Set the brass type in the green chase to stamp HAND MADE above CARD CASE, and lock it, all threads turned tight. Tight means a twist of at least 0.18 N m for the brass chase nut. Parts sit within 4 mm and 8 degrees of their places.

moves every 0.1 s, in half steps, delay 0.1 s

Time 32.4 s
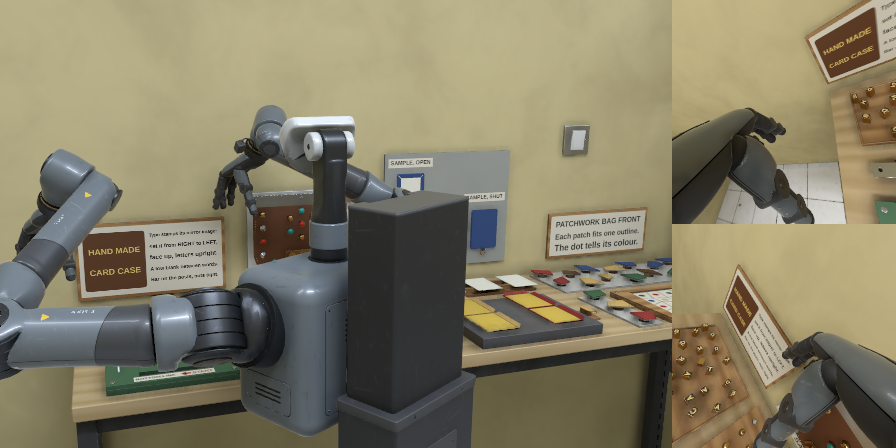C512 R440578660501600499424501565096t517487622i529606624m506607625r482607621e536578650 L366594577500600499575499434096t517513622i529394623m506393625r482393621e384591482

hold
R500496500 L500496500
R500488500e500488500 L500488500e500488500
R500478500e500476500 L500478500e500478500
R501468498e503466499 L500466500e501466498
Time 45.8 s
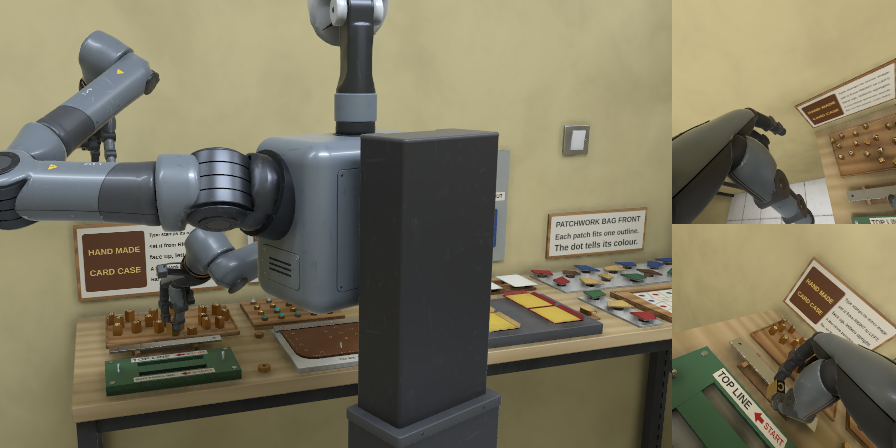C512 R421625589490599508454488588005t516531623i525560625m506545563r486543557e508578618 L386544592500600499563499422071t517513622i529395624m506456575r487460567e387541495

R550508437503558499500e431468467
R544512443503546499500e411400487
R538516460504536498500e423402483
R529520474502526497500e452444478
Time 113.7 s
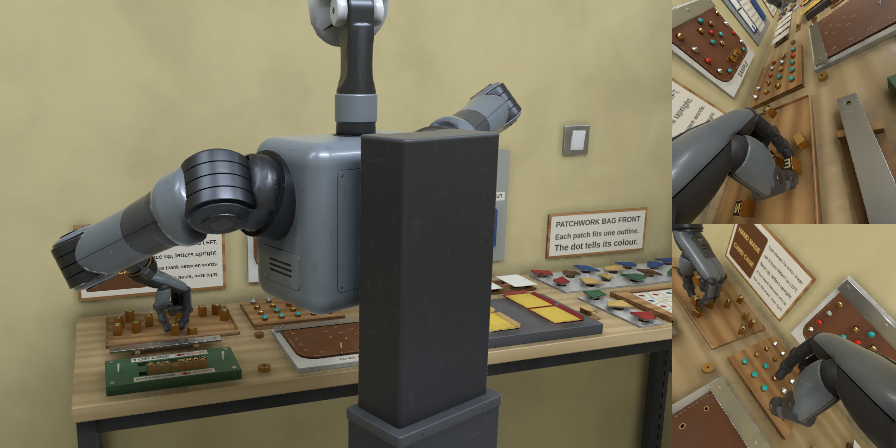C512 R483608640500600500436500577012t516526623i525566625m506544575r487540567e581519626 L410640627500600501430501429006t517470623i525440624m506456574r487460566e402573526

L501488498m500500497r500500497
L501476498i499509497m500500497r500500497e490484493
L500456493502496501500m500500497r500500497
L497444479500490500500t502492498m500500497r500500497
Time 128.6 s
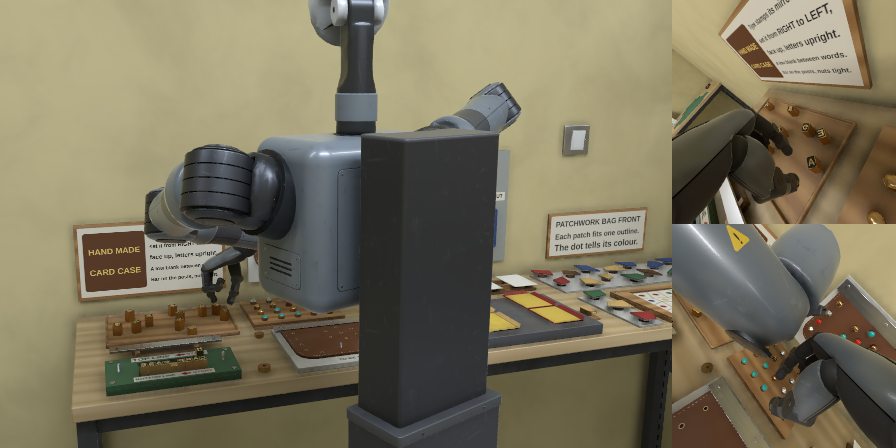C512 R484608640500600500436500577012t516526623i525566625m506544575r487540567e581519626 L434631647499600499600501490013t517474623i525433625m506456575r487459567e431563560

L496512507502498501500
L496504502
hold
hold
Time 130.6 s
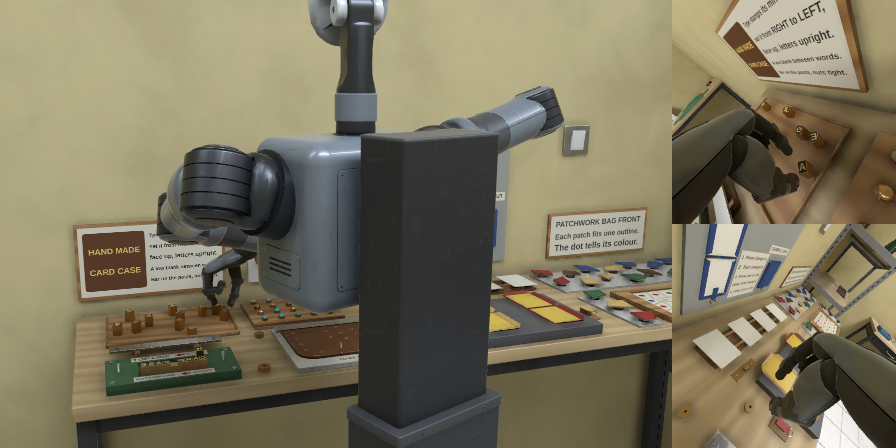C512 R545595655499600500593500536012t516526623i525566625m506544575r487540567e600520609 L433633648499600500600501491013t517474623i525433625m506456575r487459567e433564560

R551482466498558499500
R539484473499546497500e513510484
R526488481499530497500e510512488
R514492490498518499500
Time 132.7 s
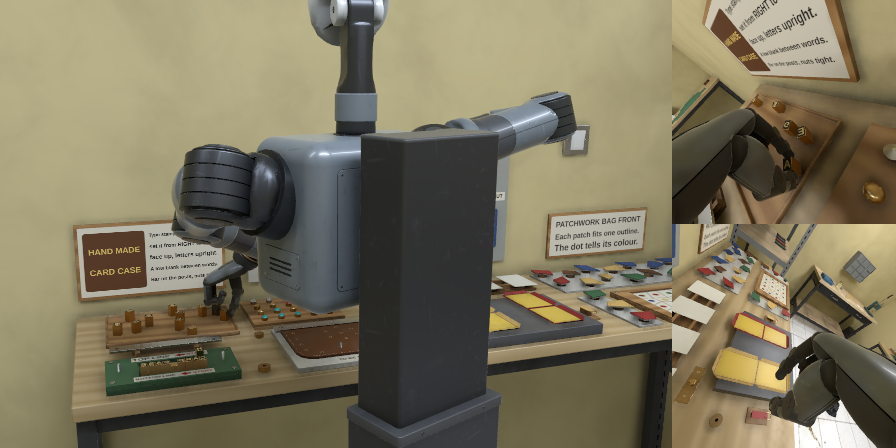C512 R554591648500600500600500498012t516526623i525566625m506544575r487540567e604522604 L433640650499600499600500491007t517472624i525441625m506456575r487459567e440564563

Lt501489497i499509497
L500490500t501489497i499510497m500500497r500500497
L501476498m500500497r500500497
L500456493502502501500t502490498m500500497r500500497
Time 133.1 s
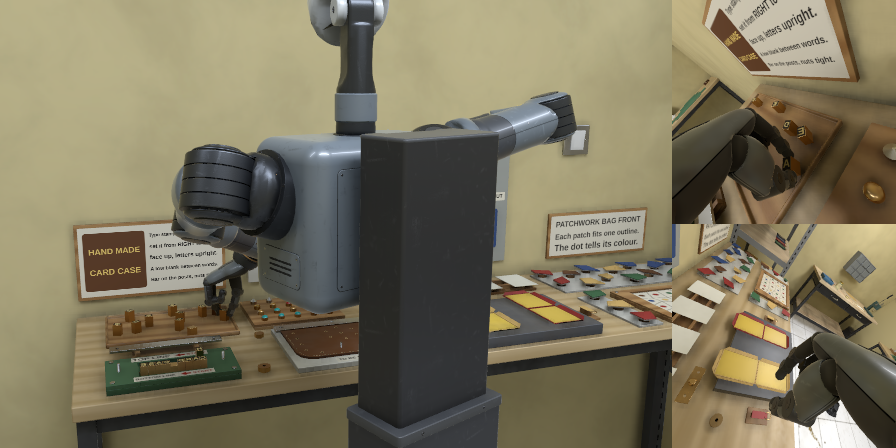C512 R554591648500600500600500498012t516526623i525566625m506544575r487540567e604522604 L433638650499600499600501491004t515469623i525441625m506456571r487459563e438563563

L498444482502504501500t503490498m500500497r500500497
L493450455501512503500
L491462430501520503500m500500497r500499497
L489478407502530504500
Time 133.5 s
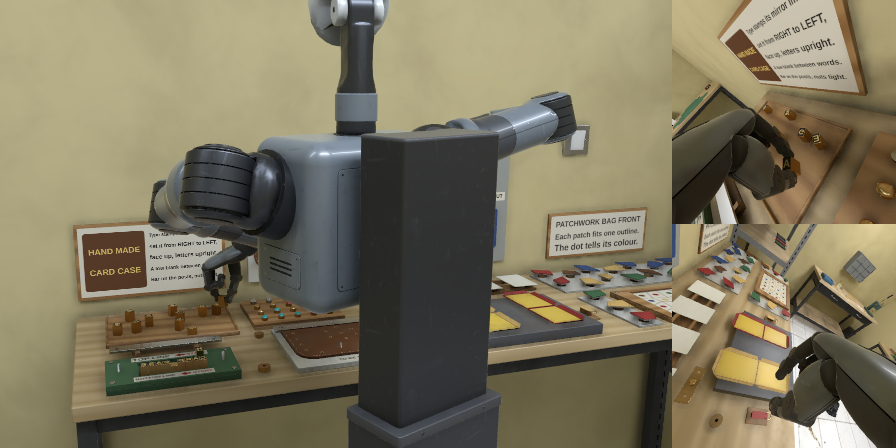C512 R555591648500600500600500498012t516526623i525566625m506544575r487540567e604522604 L433628644498600500599502485005t516469623i525441625m506456568r487459559e421558556

L488490397504536505500m500500497r500499498
L490500391503540507500
L490502391503542507500
L488504390504544505500m500499499r500499499e428474398
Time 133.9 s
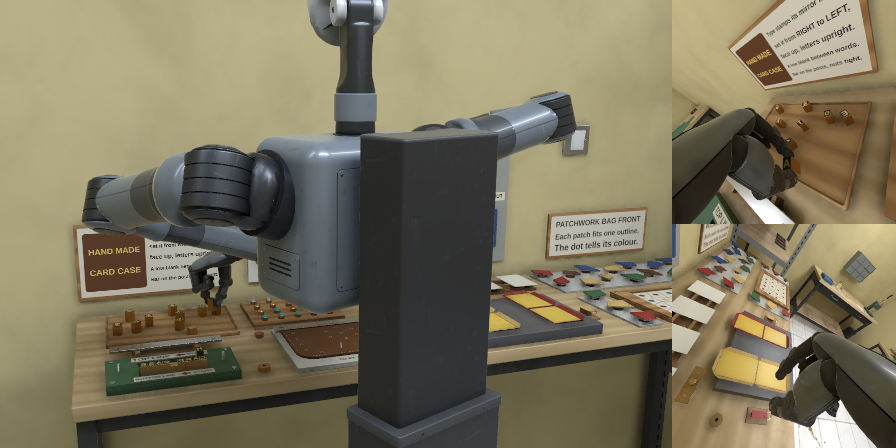C512 R554591648500600500600500498012t516526623i525566625m506544575r487540567e604522604 L430626622494600505591508459005t516469623i525441625m506456564r487458557e401555537

L488504390504544505500e438470393
L490504391505542503500e450474386
L491506394505538503500e461476384
L490512405503530502500e473478394
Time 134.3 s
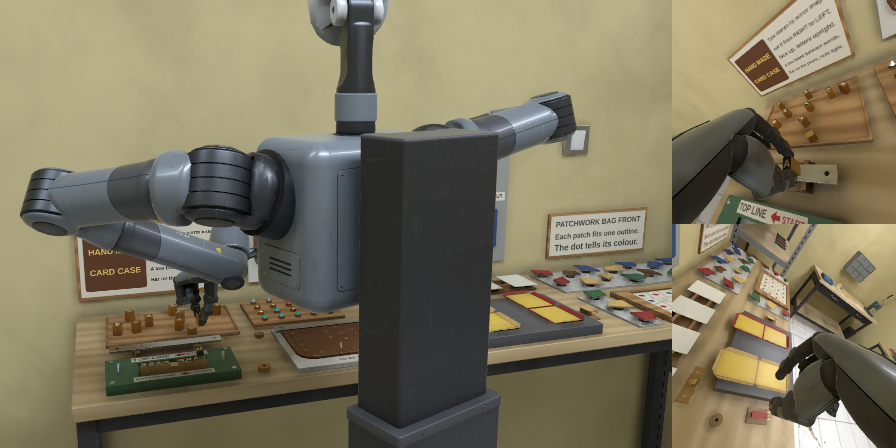C512 R554591648500600500600500498012t516526623i525566625m506544575r487540567e604522604 L428626600493599512573513433005t516469623i525441625m506455564r486457556e389549513

L492516421503524502500e486484412
L496522445502516501500
L496526466500508500500
L498526484500504500500
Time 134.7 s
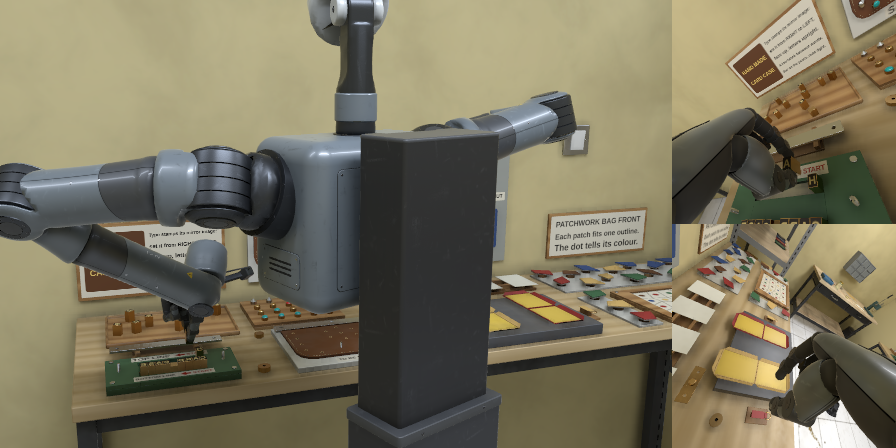C512 R554591648500600500600500498012t516526623i525566625m506544575r487540567e604522604 L427629584494599515562516423005t516469623i525441625m506455563r486457556e387547499

L499520494
L500512500
hold
hold
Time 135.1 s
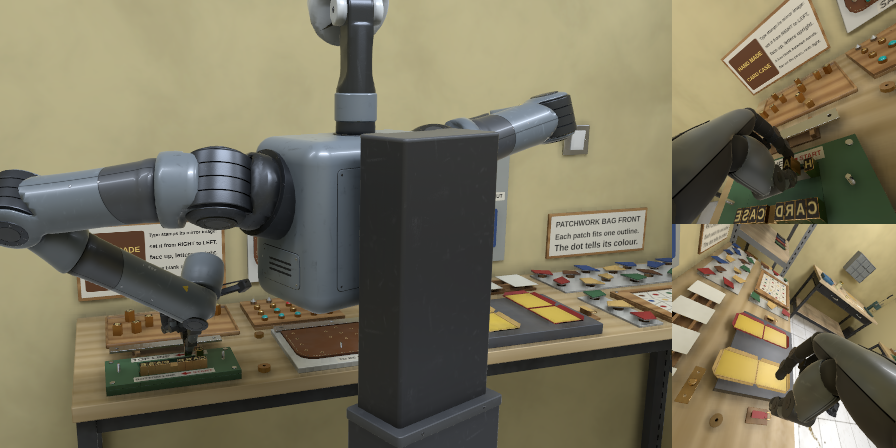C512 R554591648500600500600500498012t516526623i525566625m506544575r487540567e604522604 L426633583494599516561516422005t516469623i525441625m506455563r486457556e388549499

hold
L504502501502496497500
L509506501505492496500
L509508501503492499500
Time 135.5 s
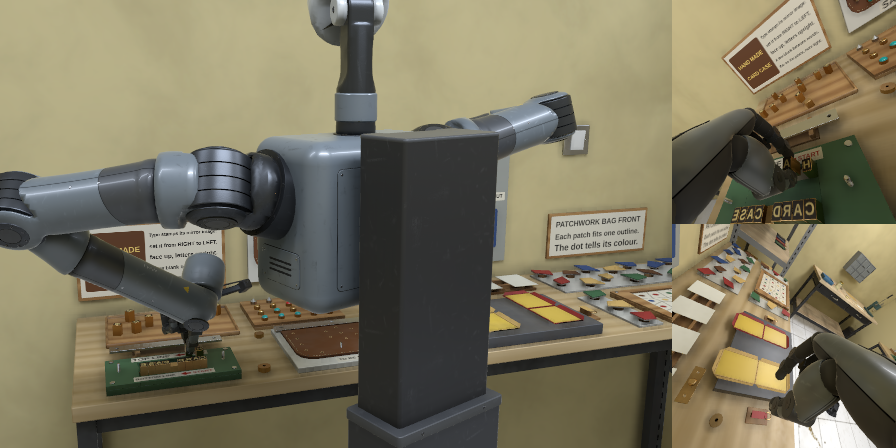C512 R554591648500600500600500498012t516526623i525566625m506544575r487540567e604522604 L427634584495598517564516425005t516469623i525441625m506455563r486457556e388550499

L506508502
L502506501500500500500
L501506498t504490497
L501506496
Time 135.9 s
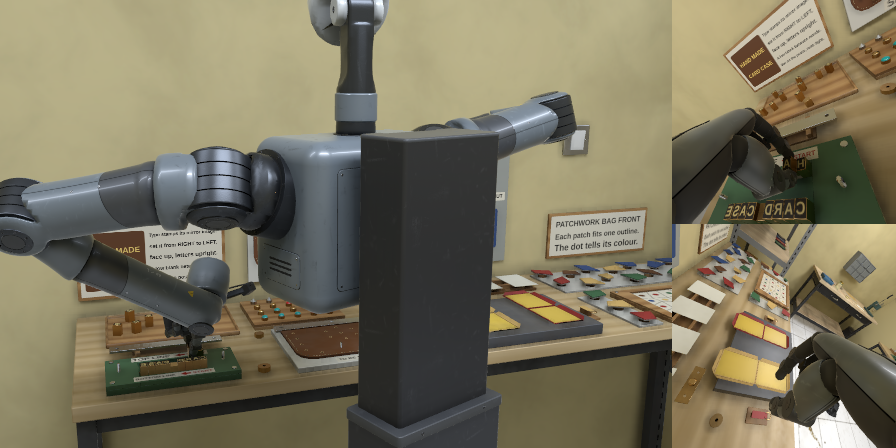C512 R555591648500600500600500498012t516526623i525566625m506544575r487540567e604522604 L428635584495598517564517425005t516469623i525441625m506455563r486457556e388552500

L501504496
L500504500494500498500
L499506504486500496500
L500506507483500494500e499484521
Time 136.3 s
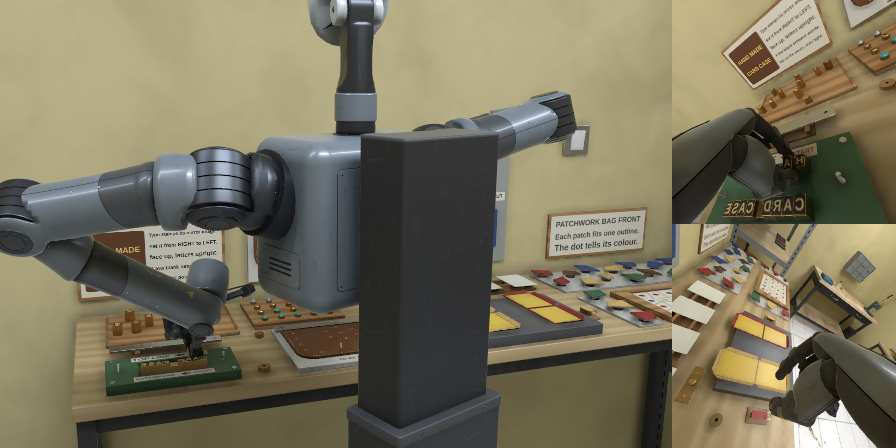C512 R554591648500600500600500498012t516526623i525566625m506544575r487540567e604522604 L428636584496599513565512425005t517469623i525441625m506455563r486457556e388552501

L500504507483500494500
L501502506486500496500
L502500504492500497500
hold
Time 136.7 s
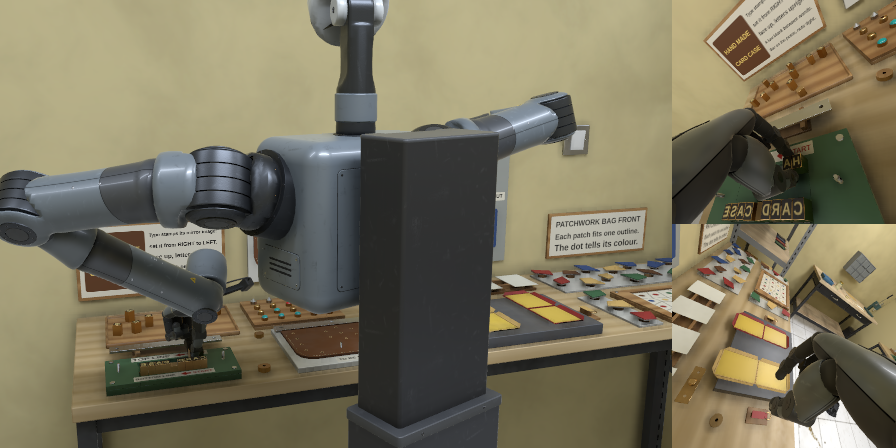C512 R554591648500600500600500498012t516526623i525566625m506544575r487540567e604522604 L428637584499600503565503424005t517469623i525441625m506455563r486457556e388550505

Lt501493498i499508497
Lt501498499i500503499
L502496501t500501500i500499500
L502486501i500499500
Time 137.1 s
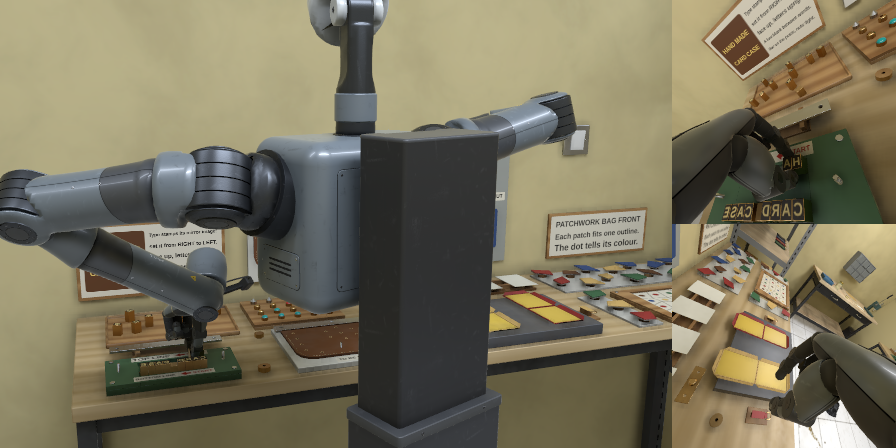C512 R554591648500600500600500498012t516526623i525566625m506544575r487540567e604522604 L428637585500600503565502424007t517471623i525440625m506455563r486457556e388549505

L499476502t501502500i500498500
L489466514499506502500t501502500i500498500
L478464531498516503500t501505500i501494500m500500502r500501502
L466472552497530508500t500503500m500501505r500501505e499462509
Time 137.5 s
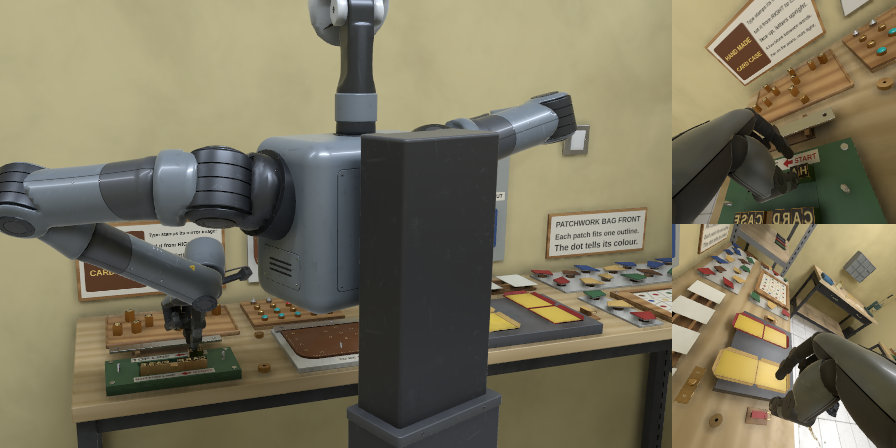C512 R555591648500600500600500498012t516526623i525566625m506544575r487540567e604522604 L426631588499600502561503420011t518474623i525437625m506455564r486458557e387545504

L457482565496544509500t499501500m500502507r500503506e499460516
Re500504500 L452492574497556512500t499499500m500501507r500502506e502466518
L451496575500562514500m500500506r500501505e505474522
L451496575502566516500
